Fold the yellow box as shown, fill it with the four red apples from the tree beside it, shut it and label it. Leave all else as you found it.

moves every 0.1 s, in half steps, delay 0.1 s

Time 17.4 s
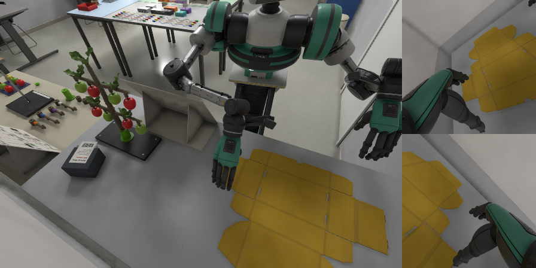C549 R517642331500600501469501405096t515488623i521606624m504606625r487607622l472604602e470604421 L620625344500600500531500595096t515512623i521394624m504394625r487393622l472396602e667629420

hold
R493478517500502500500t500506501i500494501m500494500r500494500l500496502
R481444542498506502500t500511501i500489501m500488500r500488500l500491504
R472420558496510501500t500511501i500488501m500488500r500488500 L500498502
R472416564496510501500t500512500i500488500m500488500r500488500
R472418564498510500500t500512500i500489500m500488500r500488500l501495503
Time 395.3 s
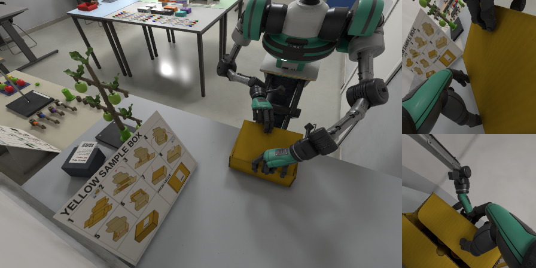C549 R556644378497570429496429430037t516522624i524575625m506573625r490541563l478539557e529649506 L553659339493598484594501466078t515500625i524406625m506407625r490460566l479461559e642614388

R504528511484498501500t500505500
R503528509484498501500t500506499i499494499m500497499l501500499
R503528509486500500500m500497500r500500499
R503520507492500501500
Rr500500498l500501499 Li501500499
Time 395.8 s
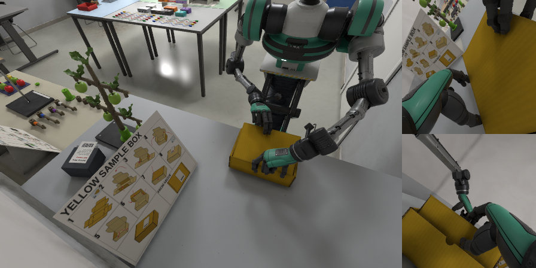C549 R557650380497560420497420440034t516524624i523574625m506572625r490541562l479539556e542652516 L553659339493598484594501466078t515500625i524406626m506407625r490460566l479461559e642614388

Rm500497499r500501498l500501498
Rt500503499m500498499r500501498
R500498500t500502500i500497500m500499500
R500494500512500498500t500501500i500499500r500499500l500500501e448492486
R498492502525500498500t500499500i500501500m500501500r500499501
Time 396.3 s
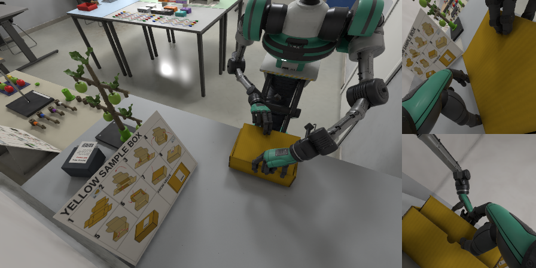C549 R557651381496560420497420440034t516523624i523573625m506572625r490542560l479540554e544652516 L553659339493598484594501466078t515500625i524407625m506407625r490460566l479461559e642614388

R498492502533500499500i500502500m500502500 Li500501500
R498492502535500499500t499499500i500502500m500502500
R500492502533500499500t499499500i500502500m500503500
R502492502533500499500t499494500i500505500m500506500r500500501l500499501
R502492502533500499500t499493500i500507500m500507500r500500502l500500502 Li500500501
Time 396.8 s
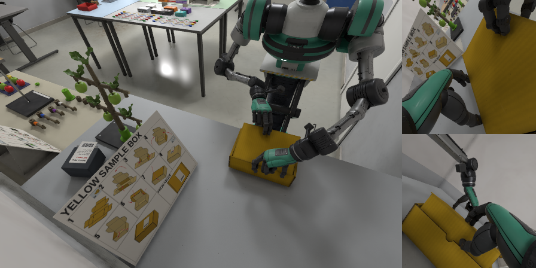C549 R557649382498581441496441420040t516521624i523577625m506576625r490541561l478540555e525648506 L553659339493598484594501466078t515500625i524407625m506407625r490460566l479461559e642614388

R502496502530500501500t499494500i500506500l500500502
R503510507522498500500i500503500m500502500r500500502
R505526509512498500500t500498500r500500502l500500501e494496499
R505534509i500499500m500498500l500500501e498500512
R503532507r500500502e502502514
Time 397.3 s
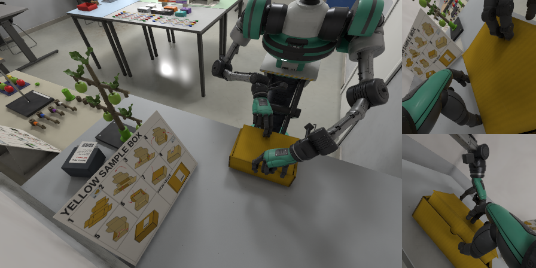C549 R558653384498591458497458409054t515514624i523584625m506582625r490541564l478540558e521646498 L553659339493598484594501466078t515500625i524407626m506407625r490460566l479461559e642614388

R503532507m500497500e504502515
R501526504i500498500m500496500l501499501
R500516502i500497500
Rm500496500
hold
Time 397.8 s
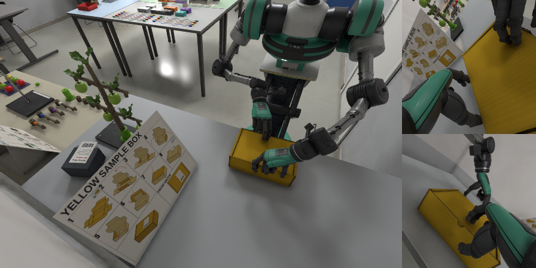C549 R558659385498591458497458409053t515513624i523581625m506581625r490541566l479539559e522646501 L553659339493598484594501466078t515500625i524407626m506407625r490460566l479461559e642614388

R500500500
Rm500496499
hold
hold
hold
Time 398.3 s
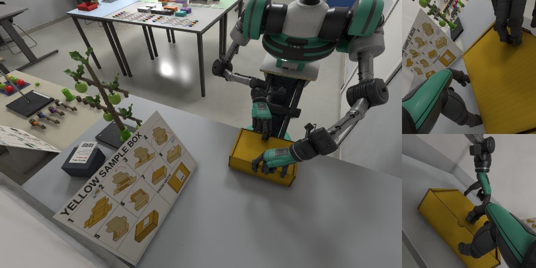C549 R558659385498591458497458409051t515513624i523580625m506580625r490541566l479539559e522646501 L553659339493598484594501466078t515500625i524407626m506407625r490460566l479461559e642614388

hold
hold
Rm500498500
Rm500499500
hold
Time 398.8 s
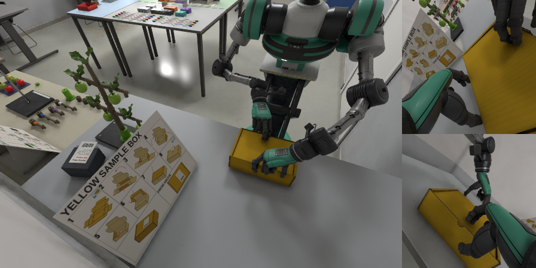C549 R558659385498591458497458409051t515513624i523580625m506579625r490541566l479539559e522646501 L553659339493598484594501466078t515500625i524407626m506407625r490460566l479461559e642614388

hold
Rm499499501
Rm499500501
hold
hold
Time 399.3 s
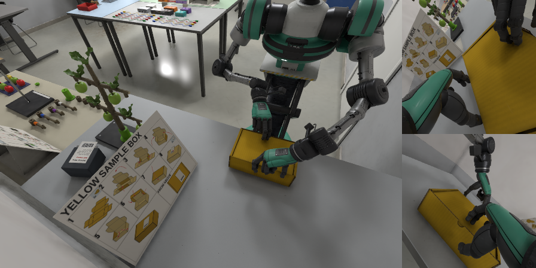C549 R558659385498591458497458410051t515513624i523580625m506579626r490541566l479539559e522646501 L553659339493598484594501466078t515500625i524407626m506407625r490460566l479461559e642614388

hold
hold
hold
Rm501501500
hold
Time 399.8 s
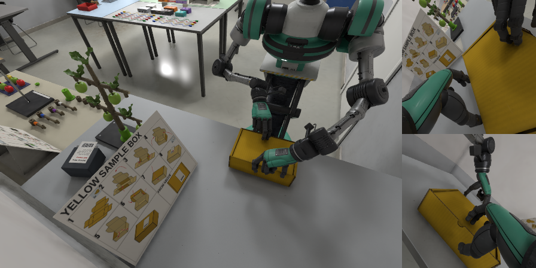C549 R558659385498591458497458410051t515513624i523580625m506579626r490541566l479539559e522646501 L553659339493598484594501466078t515500625i524407626m506407625r490460566l479461559e642614388

hold
Rm500501500
hold
hold
hold
